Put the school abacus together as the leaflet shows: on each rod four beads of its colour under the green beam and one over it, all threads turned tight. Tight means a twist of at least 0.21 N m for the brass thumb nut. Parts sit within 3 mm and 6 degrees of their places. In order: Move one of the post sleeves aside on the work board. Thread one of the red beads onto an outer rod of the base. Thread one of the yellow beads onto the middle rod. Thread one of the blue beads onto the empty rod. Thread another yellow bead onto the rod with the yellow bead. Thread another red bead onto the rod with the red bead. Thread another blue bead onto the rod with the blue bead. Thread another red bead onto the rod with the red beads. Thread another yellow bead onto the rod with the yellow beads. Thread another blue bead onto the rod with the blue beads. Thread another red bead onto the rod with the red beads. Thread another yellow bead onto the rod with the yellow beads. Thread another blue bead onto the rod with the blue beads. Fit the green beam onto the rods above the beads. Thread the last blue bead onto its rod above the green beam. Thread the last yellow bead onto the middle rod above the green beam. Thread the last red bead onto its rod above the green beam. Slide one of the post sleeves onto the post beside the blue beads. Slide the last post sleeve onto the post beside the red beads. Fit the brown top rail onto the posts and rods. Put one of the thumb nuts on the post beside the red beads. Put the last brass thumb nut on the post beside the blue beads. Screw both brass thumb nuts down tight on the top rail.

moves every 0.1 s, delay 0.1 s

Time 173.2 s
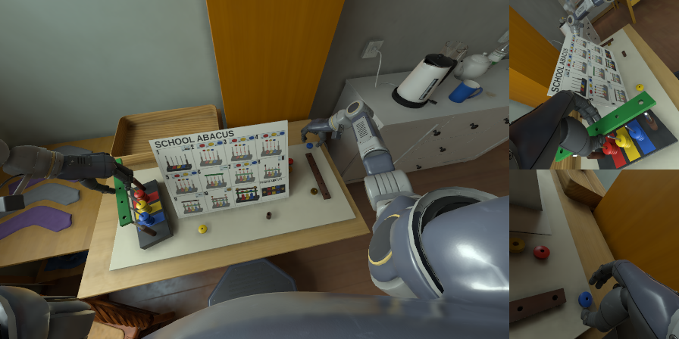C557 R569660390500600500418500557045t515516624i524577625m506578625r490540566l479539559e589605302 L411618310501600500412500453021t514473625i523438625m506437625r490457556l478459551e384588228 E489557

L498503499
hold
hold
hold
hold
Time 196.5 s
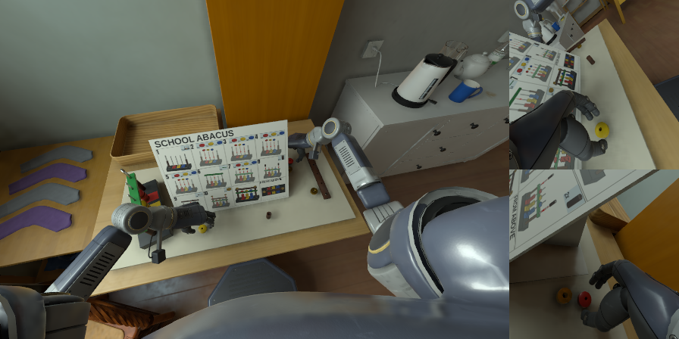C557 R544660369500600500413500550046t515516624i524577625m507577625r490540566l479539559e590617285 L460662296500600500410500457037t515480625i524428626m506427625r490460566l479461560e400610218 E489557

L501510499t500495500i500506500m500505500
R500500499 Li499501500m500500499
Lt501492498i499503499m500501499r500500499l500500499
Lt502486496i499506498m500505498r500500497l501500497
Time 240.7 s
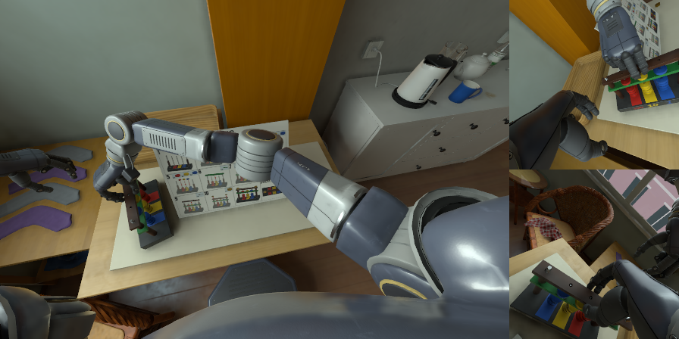C557 R411628311499600497411498454025t515525625i524566627m506566625r490543556l478542551e509579310 L367617316500600501438500422046t514484625i524423626m506423626r490460566l478461559e381580230 E489557

R530477504501502500500t500491500i500512499m500510500r500497503l501498505 L518498498500501500500
R548490506501505499500t500493500i500509499r500498506l500499503e547509527 L533498496500503500500
R556499506500505500500i500504500r500499504l501498505e555513524 L546497495500504500500e504508489
R557500506500505500500t500499500r500500503l500499504e554514517 L553497495500504500500e504507489
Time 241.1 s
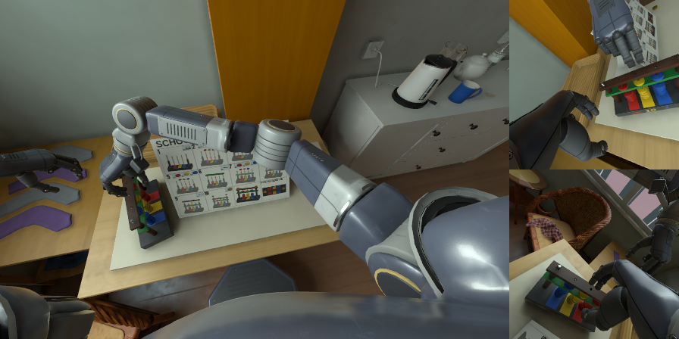C557 R423619313499600499410499457044t515517625i524577626m506576625r490540560l478540554e522579319 L374617315500600501436500423046t514484625i524423626m506423626r490460566l478461559e383582228 E489557

R556501506500505499500i500499500r500500502e552514511 L554497495500504500500e505508492
R556501507500504499500r500500502l500500502e551513506 L554497494500504499500e504508495
R556501507500504499500r500500502e551512501 L554497495500504499500e503507498
R556501507500504499500r500500502l501500501e551512497 L554498495500504499500e502506502
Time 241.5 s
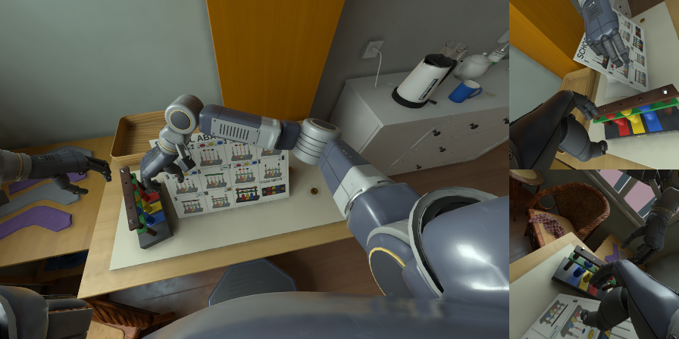C557 R444619315499600499407499463046t515516625i524578626m506577625r490540563l478539558e546586325 L393616313499600500432500427046t514484625i524423626m506423626r490460566l478461559e384585223 E489557

R556501508500504499500r500500502e550511493 L555498496500504500500e501505506
R556501508500504499500e550511488 L555498497500504500500e500504510
R556501508500505499500e549510484 L554499498500504500500e500503515
R555502507500506499500e548510479 L554500499e499503519
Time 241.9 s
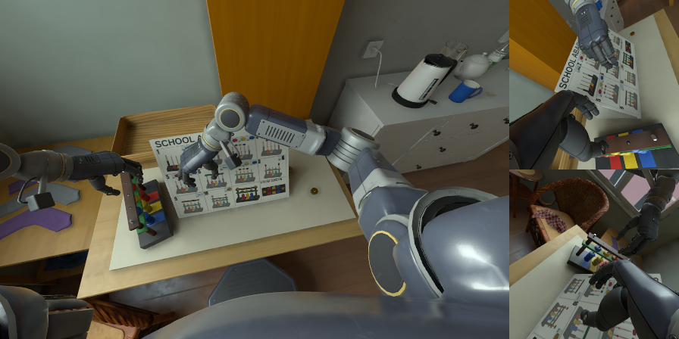C557 R471620320499600500404499470046t515516625i524577626m506577625r490540565l479539559e568591321 L420615312500600500427500432046t514484625i524423626m506423626r490460566l478461559e384588224 E489557

R555502507500509499500e547511474 L554499500500499499500e499502522
R556502508500511499500e546510469 L554500500500496499500e499502527
R556502508499512500500e543510465 L554500501500495500500e500501534
R556502508499513500500e539509461 L554500502500495500500e503501541
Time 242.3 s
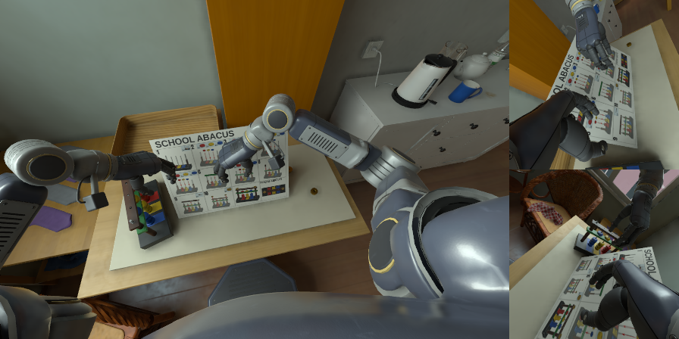C557 R495621323500600500401500483046t515516625i524577626m506577625r490540566l479539559e590596310 L443616312500600500428500431046t514484625i524423626m506423626r490460566l478461559e384588234 E489557

R555502508500513499500e535507459 L554501503500495500500e506501548
R555502508500513499500e530506458 L554502503500495499500e512502552
R555503509500513499500e525505457 L554502504501496499500e519502555
R554504511500513499500e520504459 L554501504501496500500
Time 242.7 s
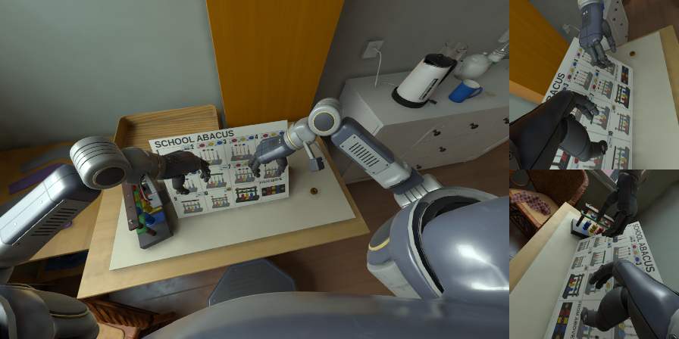C557 R519622327499600500400499503046t515516625i524577626m506577625r490540566l479539559e605600291 L467616314500600500433500426046t514484625i524423626m506423626r490460566l478461559e386589255 E489557

R552505514500514500500e515503463 L553501503500495500500
R551507518500515500500 L553502503500495499500
R549510523500516499500 L553503504500495499500
R545512528500517499500 L553504504500495500500
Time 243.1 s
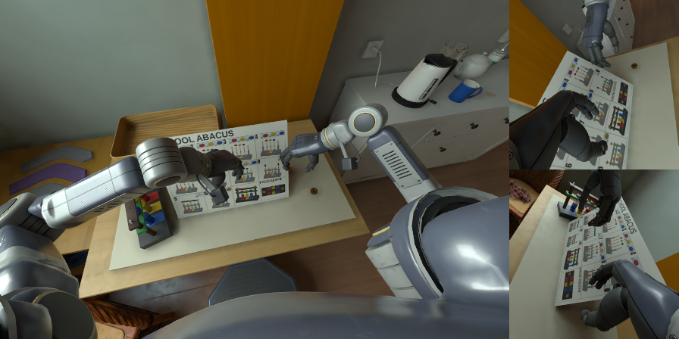C557 R542624333499600500403499525046t515516625i524577626m506577625r490540566l479539559e612602274 L490617316500600500438500422046t514484625i524423626m506423626r490460566l478461559e400589279 E489557

R541514533500517499500e502499494 L553506505501495500500e551498538
R537515536500517500500e501498501 L552509505501495500500e550498531
R532516539500518500500e499499508 L551513506500496499500e549501523
R528518541501518499500e497500513 L549516507500497499500e547503516
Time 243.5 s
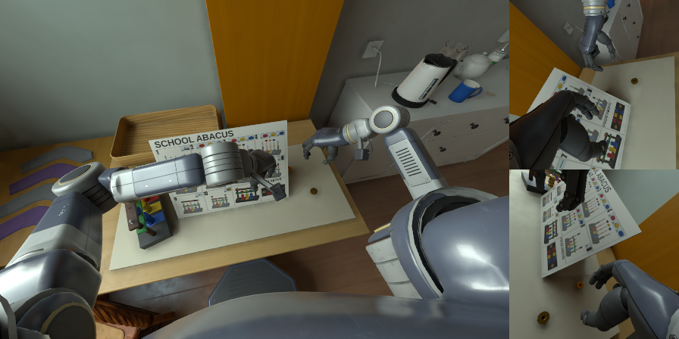C557 R559630346500600499411500546046t515516625i524577626m506577625r490540566l479539559e612602270 L511619318500600500443500418046t514484625i524423626m506423626r490460566l478461559e422589296 E489557

R524519543501517499500e495499517 L547521508e544503510
R521518542501516499500e494498520 L545525508e541504506
R516515534501514499500e495498518 L542529509e538506502
R511510524501510500500 L539532511e536507499
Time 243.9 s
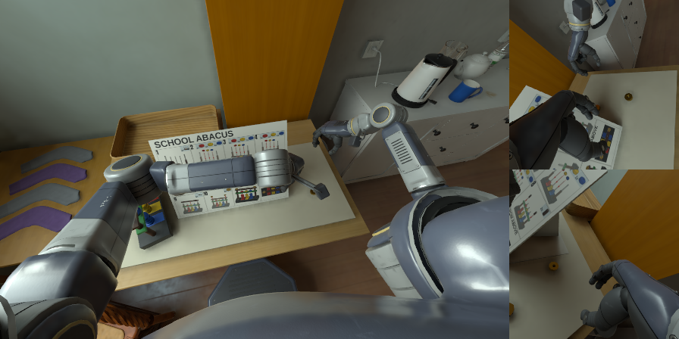C557 R572639366500600499428500570046t515516625i524577626m506577625r490540566l479539559e610602277 L535629322500600499447499415046t514484625i524423626m506423626r490460566l478461559e442590302 E489557

R504504512501505500500 L537534512e535506497
L536535511e536506495
R499499498 L536536511e537505493
R499499498 L534536512
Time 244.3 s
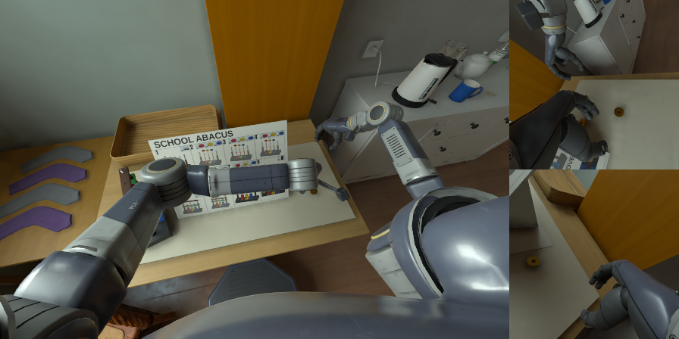C557 R575642373500600500435500576046t515516625i524577626m506577625r490540566l479539559e609601280 L552644327499600499446499416046t514484625i524423626m506423626r490460566l478461559e458593300 E489557

L525533509
L515528506
L506517503
L501505500
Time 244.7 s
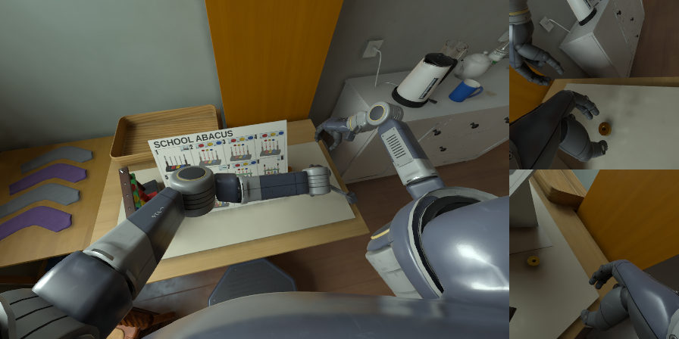C557 R575642373500600500435500576046t515516625i524577626m506577625r490540566l479539559e609601280 L563659332499600499446499416046t514484625i524423626m506423626r490460566l478461559e472595296 E489557

hold
hold
hold
hold
R499499499 L498499499
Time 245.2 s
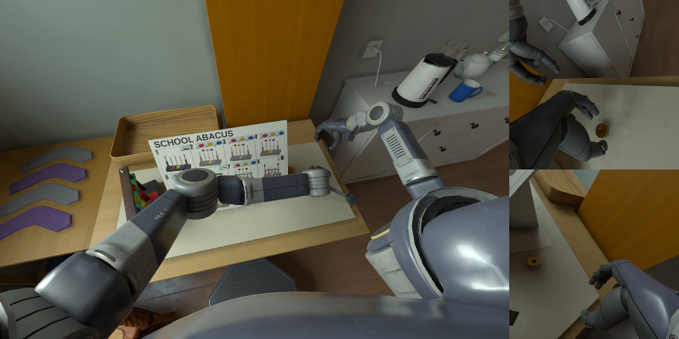C557 R575642373500600500435500576046t515516625i524577626m506577625r490540566l479539559e609601280 L564660332500600500446500416046t514484625i524423626m506423626r490460566l478461559e473595296 E489557

R498499499 L497499499
hold
hold
hold
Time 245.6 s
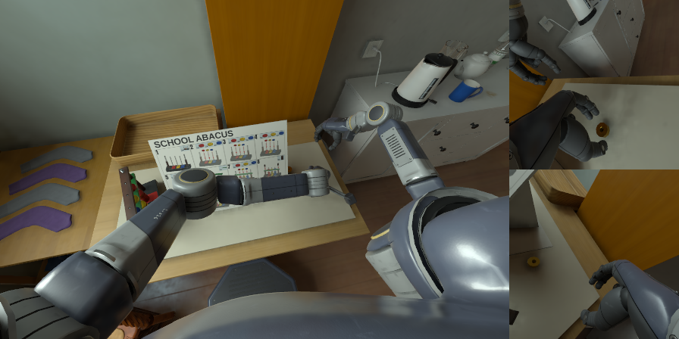C557 R575642373500600500435500576046t515516625i524577626m506577625r490540566l479539559e609601280 L564660332500600500446500416046t514484625i524423626m506423626r490460566l478461559e472595296 E489557

L500507499t501495500i500505500m500505500
L500514500t501487500i500512500m500513500
L499513499t500487500i500513500
L499508499t500488500
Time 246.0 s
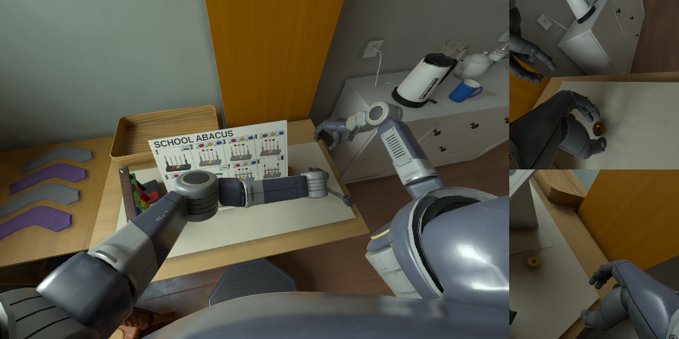C557 R575642373500600500435500576046t515516625i524577626m506577625r490540566l479539559e609601280 L564663332500600500446500416036t515479625i524428626m506428626r490460566l478461559e473596295 E489557

L499504499t500501500i500506500m500506500
Lt501495498i499503499m500503499
R499499499 Lt501489496i499505498m500505497r500500497l501499498
Lt502483495i499506498m500506497
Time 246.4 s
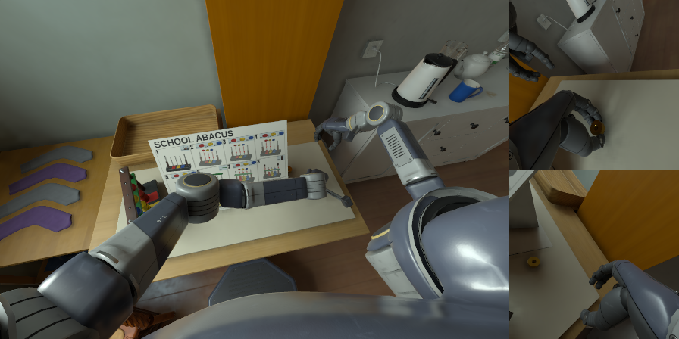C557 R575642373500600500435500576046t515516625i524577626m506577625r490540566l479539559e609601280 L564666332500600500446500416022t515473625i524436626m506436626r490460566l478461559e473597294 E489557

Li499506498r500500497l501499497
Lt501484496i499508498m500507498r500500497
Ll501500498
L499498499r500500497l500500498
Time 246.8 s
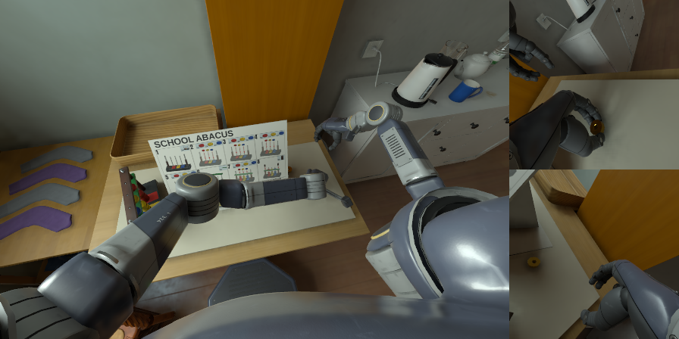C557 R575642373500600500435500576046t515516625i524577626m506577625r490540566l479539559e609601280 L564666332500600500446500416020t516471624i524436625m506436625r490460562l479460556e473597294 E489557

L499486498e498493505
L496473497t500485496m500507497r500499497l500500498e493490509
L487467492e482493510
L476469486500499500500r500499498l500499498e473498509
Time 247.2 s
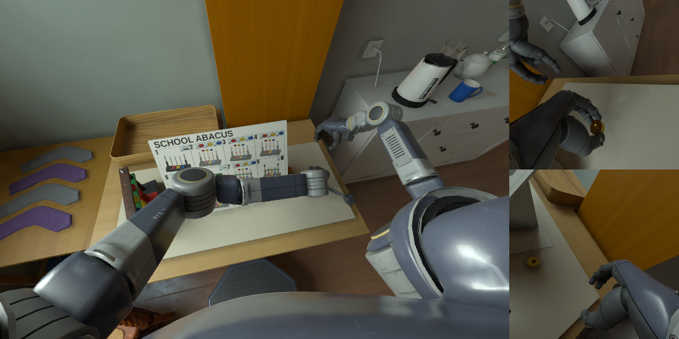C557 R575642373500600500435500576046t515516625i524577626m506577625r490540566l479539559e609601280 L562659331500600500446500416020t515471624i524436626m506436625r490459559l479460554e471595296 E489557

L465472481500498500500e464501507
L456476477500498501500r500499498l500499498e458504503
L452478478500498501500e456506499
R497500498 L451479480e455505497
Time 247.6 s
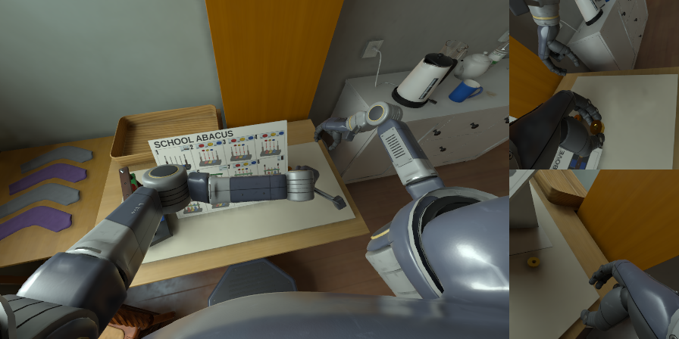C557 R575642373500600500435500576046t515516625i524577626m506577625r490540566l479539559e609602280 L547647323500600500449500414020t515471624i524437626m506436625r490458557l478459551e456596299 E489557

R489504494 L450480483500498500500e455502494
R479508489 L449481485499497501500e455501491
R469512484 L448481488499495501500e457500489
R463515481 L447482490500493501500e458500486
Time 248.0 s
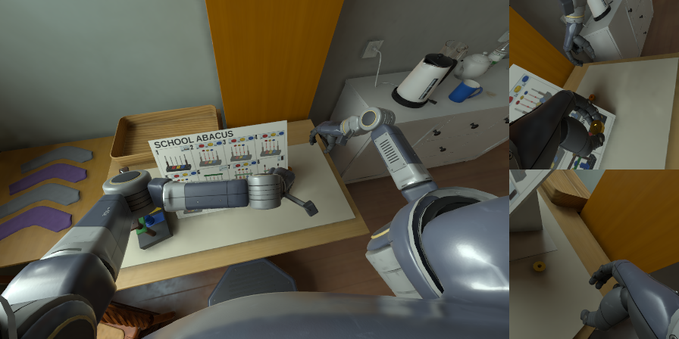C557 R569645370500600500435500576046t515516625i524577626m506577625r490540566l479539559e608604279 L525638317500600500452500412020t515471624i524437626m506436625r490458556l478459551e436598296 E489557

R461515481 L446483493500493501500e457498483
R461515481 L446483495499493501500e456496480
R461516481 L446484497499494500500e455494475
R464516482 L446484498500494500500e455492470
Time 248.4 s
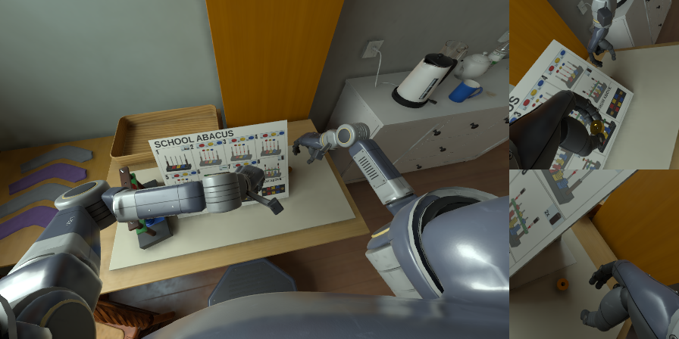C557 R552652362500600500435500576046t515516625i524577626m506577625r490540566l479539559e604610275 L502631314500600500462500408020t515471624i524437626m506436625r490458556l478459551e417597288 E489557

R473517487 L445484498500494501500e457490466
R484517492 L445484498500494501500e459488462
R493512495 L446484498500495501500e462487457
L447484498500495500500e467487452
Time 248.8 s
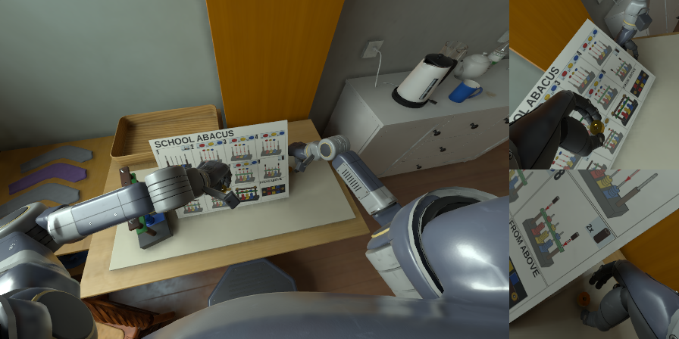C557 R542659358500600500435500576046t515516625i524577626m506577625r490540566l479539559e599616272 L481625314500600501469501405020t515471624i524437626m506436625r490458556l478459551e398593273 E489557

L447485499500494500500e471486450
L446486499499493500500e477486450
L446487501499493500500e483487451
L446489503500494501500e489489453
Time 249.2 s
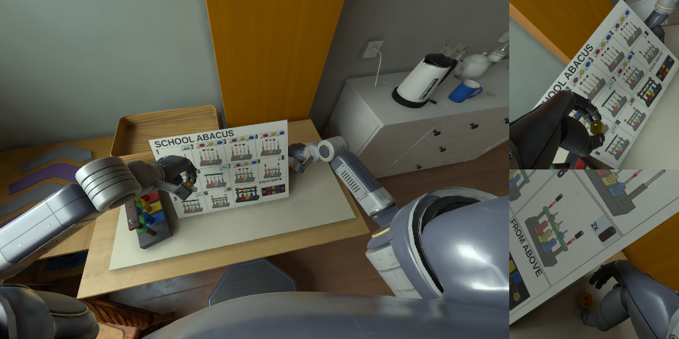C557 R542660358500600500435500576046t515516625i524577626m506577625r490540566l479539559e598616272 L455618314500600500479500402020t515471624i524437626m506436625r490458556l478459551e385587251 E489557

L446491506e493490457
L446494510500500500500e496491463
L447499515500502500500e498493474
L450504518500503500500
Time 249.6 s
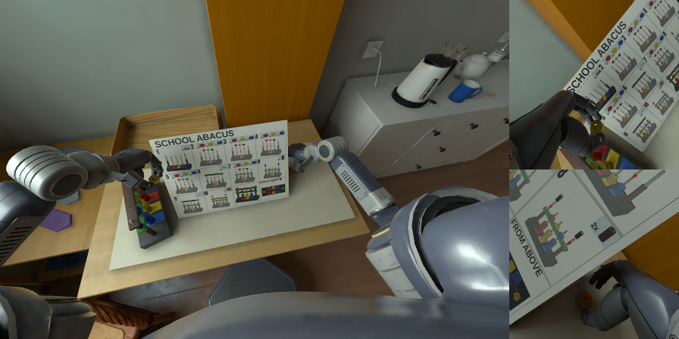C557 R542660358500600500435500576046t515516625i524577626m506577625r490540566l479539559e598616272 L431615318500600500482500402020t515471624i524437626m506436625r490458556l478459551e381583232 E489557

L459507517500503501500
L470508513501502501500
L484505507
hold
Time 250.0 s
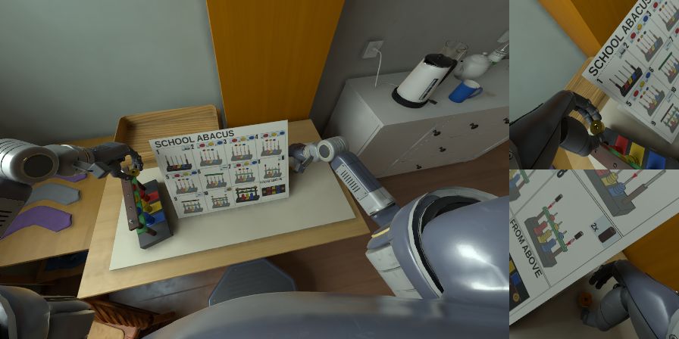C557 R542660358500600500435500576046t515516625i524577626m506577625r490540566l479539559e599616272 L415618324500600500479500402019t515471624i524437626m506436625r490458556l478459551e382583228 E489557

Lt502486496i498508497r499499500l500499500
hold
hold
L500499499
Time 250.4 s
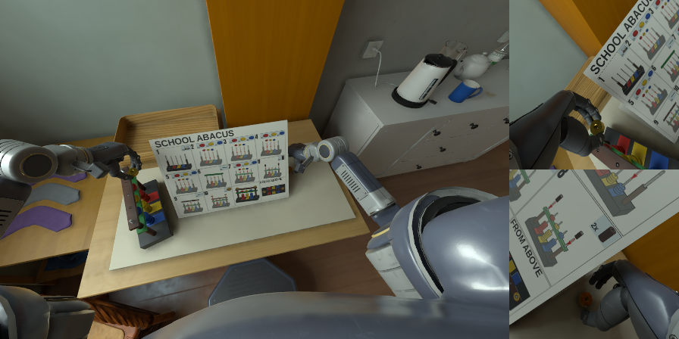C557 R542660358500600500435500576046t515516625i524577626m506577625r490540566l479539559e598616272 L414618325500600501479500402019t515471624i524437625m506436625r490457556l478458551e382583228 E489557

R501500500
hold
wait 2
R501507499t500509500i500491500m500492500
R501514499t500512500i500488500m500488500
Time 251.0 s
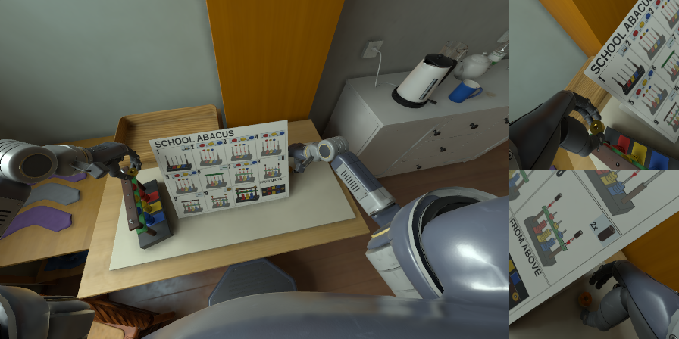C557 R542660358500600500435500576046t515516625i524577626m506577625r490540566l479539559e598616272 L414618325500600500479500402019t515471624i524437625m506437625r490457556l478458551e382583227 E489557

R501514499t500512500i500487500m500488500
R500509500t500510500i500494500m500495500
R500504499t500504500i500499500m500495500
R500501499t500503499i499497499m500498499
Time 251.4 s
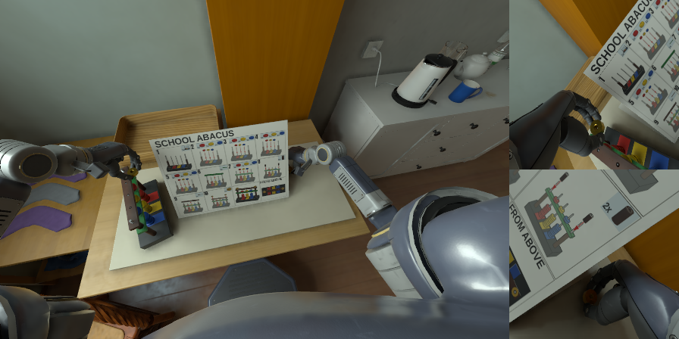C557 R542665358500600500435500576023t515527625i524565626m506565625r490540566l479539559e597617271 L414618325500600500479500402019t515471624i524437625m506437625r490457556l478458551e382583228 E489557

Rt501508497i499493498m500496498r500500498l500500498
Rt502514495i499490497m500494497r500500497
Rt502515495l501500497
Rt501511498i499494499m500495499r500500497
Rt501510498r500500497l501500498
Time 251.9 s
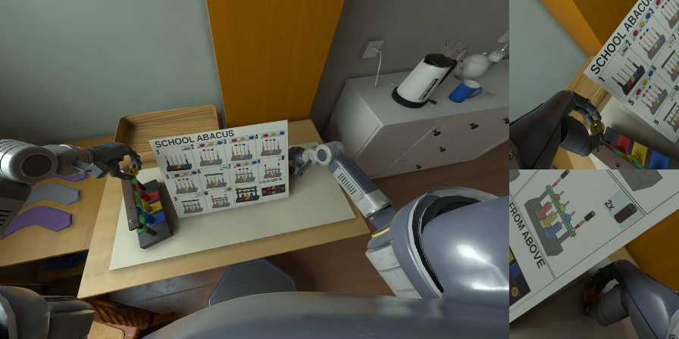C557 R542666358500600500435500576019t515529624i524564625m506564625r490540563l479539557e597617271 L414618325500600500479500402019t515471624i524437625m506437625r490457556l478458551e382583228 E489557

R500498499l500500498
R501487499t502513497i498493498m500495498r500500497l500500498
R503473498t502511497m500496498l500500498
R509468493500498499500i499493498r500501497l500501498
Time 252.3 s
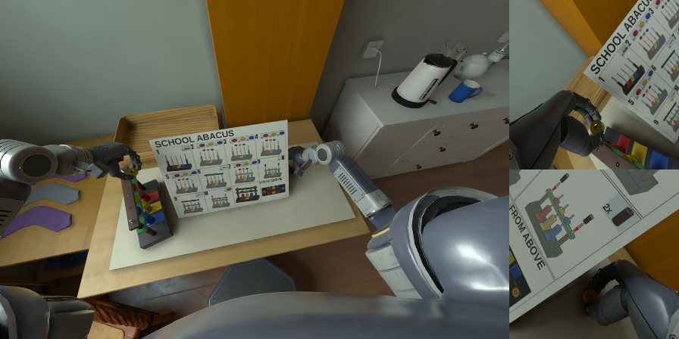C557 R542664358500600500435500576020t515529624i524564626m506564625r491540560l479539555e597617271 L414618325500600500479500402019t515471624i524437625m506437625r490457556l478458551e382583228 E489557

R516470488500495500500t501512497l500501498
R525471481500490500500t501513496i499492497m500495498r499501498e520486488
R530470473500487500500t501515496m500494498r499501499l500501499e523483482
R524468465500484500500t501516495i498491497l500501499
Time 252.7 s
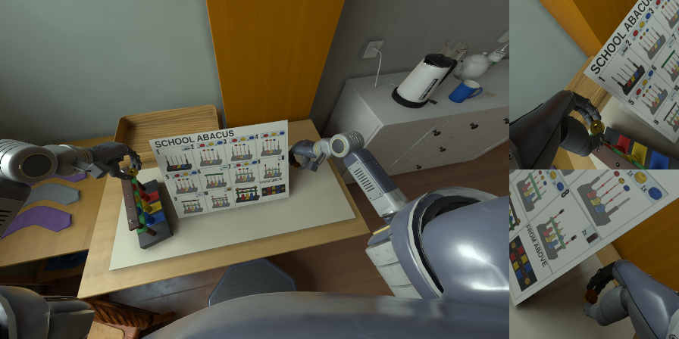C557 R547652354500600500431500572020t515529624i524564626m506564625r491541557l479540552e604613268 L414618325500600500479500402019t515471624i524437625m506437625r490457556l478458551e382583227 E489557

R513468461499482500500r500502499
R497473464499482500500
R482479469499482500500
R468484472499482500500
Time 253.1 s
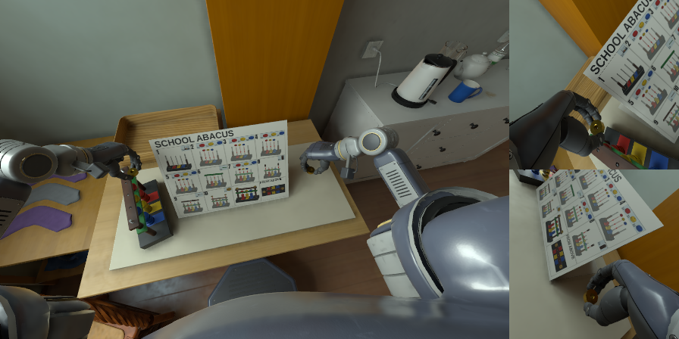C557 R555639340500600501416500554019t515529624i524564625m506564625r490542556l478541551e610607261 L414618325500600501479500402019t515471624i524437625m506437625r490457556l478458551e381583228 E489557

R459487474500482500500e501496519
R453490476500484500500e498498525
R451492477499487501500e493499531
R450492478499487501500
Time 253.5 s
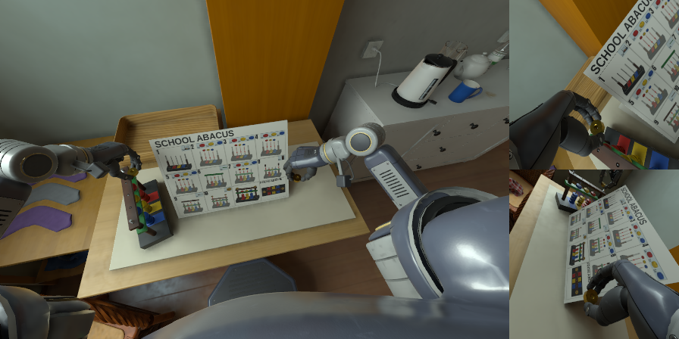C557 R538632327501600501404501527019t515529624i524564625m506564625r490543556l478541551e611606268 L414618325500600500479500402019t515471624i524437625m506437625r490457556l478458551e382583228 E489557

R450492478500487500500
R450492479500487500500
R450492479500487501500
R451492478500486501500t502515496m500493497
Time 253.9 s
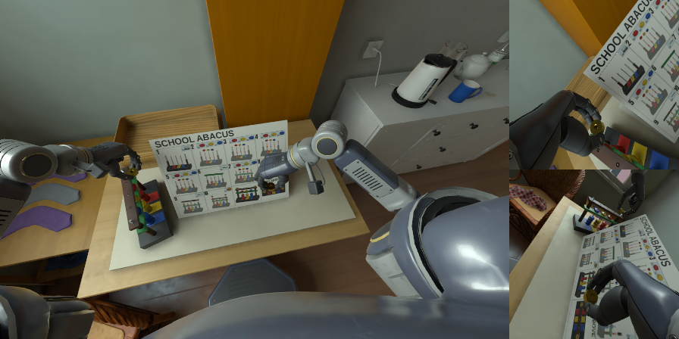C557 R518629318501600500400501510019t515529624i524564625m506564625r490543556l478541551e604606285 L414618325500600500479500402019t515471624i524437625m506437625r490457556l478458551e382583228 E489557

R451492478501485501500e466492545
R450491478500484501500e461489545
R450491478500484501500e454489541
R451491478500483501500e450488536
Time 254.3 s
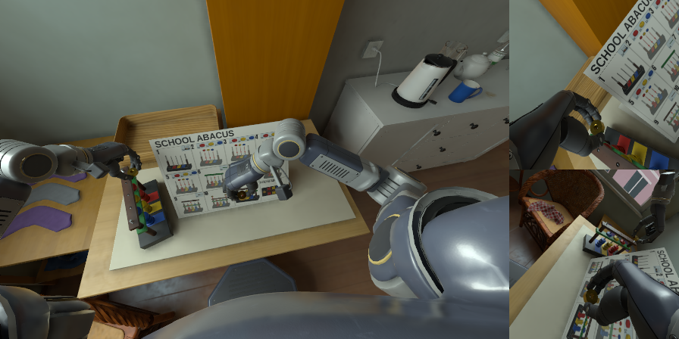C557 R493625308501600500401501484019t515529624i524564625m506563625r490543556l478541551e589602305 L414618325500600500479500402019t515471624i524437625m506437625r490457556l478458551e382583228 E489557

R451491477500482501500e447486531
R451490477500482501500e444484525
R451490477500481501500e442483519
R452490478500481501500
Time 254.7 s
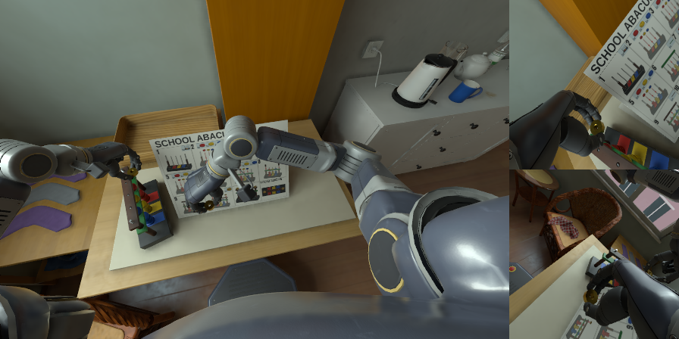C557 R472621299501600500409501459019t515529624i524564625m506563625r490543556l478541551e566596319 L414618325500600500479500402019t515471624i524437625m506437625r490457556l478458551e382583227 E489557

R455491479500483501500
R465495483500487501500
R478498489500491501500
R490499495500495501500
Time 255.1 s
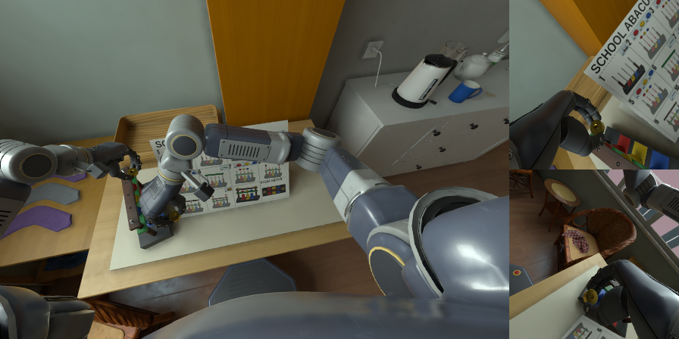C557 R452618290501600500422500437019t515529624i524564625m506563625r490543556l478541551e543590322 L415618325500600500479500402019t515471624i524437625m506437625r490457556l478458551e382583227 E489557

hold
hold
hold
hold
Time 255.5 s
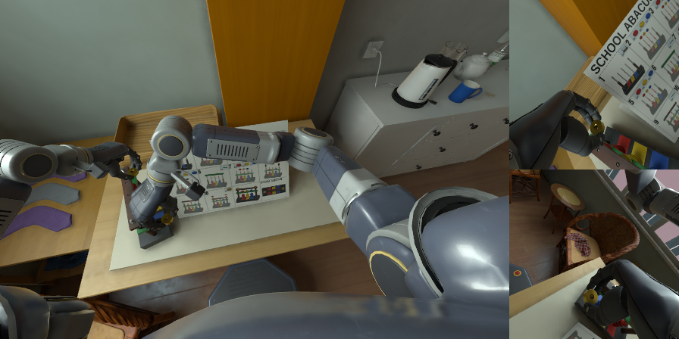C557 R449618289500600500425500434019t515529624i524564625m506563625r490543556l478541551e539589322 L415618325500600500479500402019t515471624i524437625m506437625r490457556l478458551e382583227 E489557

hold
B500503498
B498512492
B497525483
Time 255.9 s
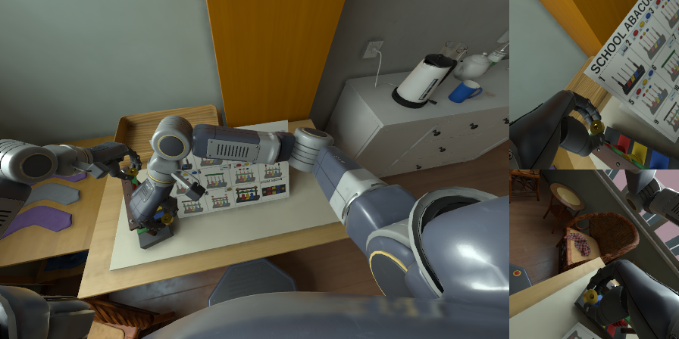C557 R449618289500600500425500434019t515529624i524564625m506563625r490543556l478541551e539589322 L414618325500600500479500402019t515471624i524437625m506437625r490457556l478458551e382583227 E489557

B496537474
L496500497500500499500 B495546468
B495551465
L499500499 B495552464
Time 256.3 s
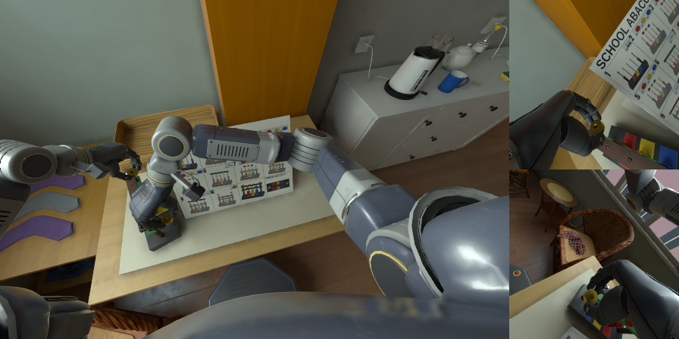C557 R449618289500600500425499434019t515529624i524564625m506563625r490543556l478541551e538589322 L414618324500600500479500402019t515471624i524437625m506437625r490457556l478458551e381583227 E489557

B495549465
B495543469
B496535475
Lt500485496 B498523483
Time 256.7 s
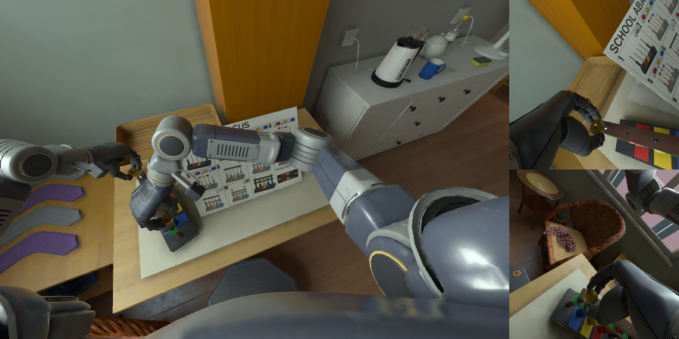C557 R449618289500600500425500434019t515529624i524564625m506563625r490543556l478541551e539589321 L415618325500600500479500402019t515471624i524437625m506437625r490457556l478458551e381583229 E489557

B499510492
hold
hold
hold
